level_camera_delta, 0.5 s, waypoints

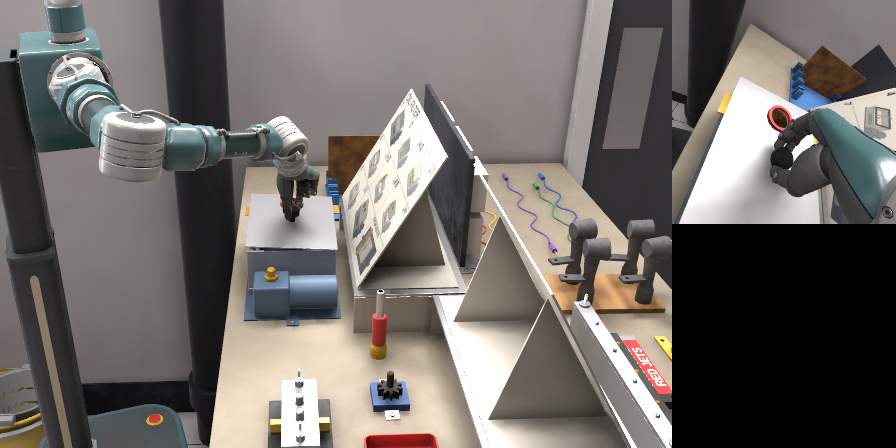R -89 679 1439, -3 100 2, 22 -1 98, 22, tips 15 29 124, 24 65 125, 6 68 125, -10 43 56, -22 42 51. Base. Camera 810, 0 44 90, 100 -1 0

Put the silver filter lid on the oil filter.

R497506500501501496486t500501500i500499500m500499500r500500500l501499501 B500500500
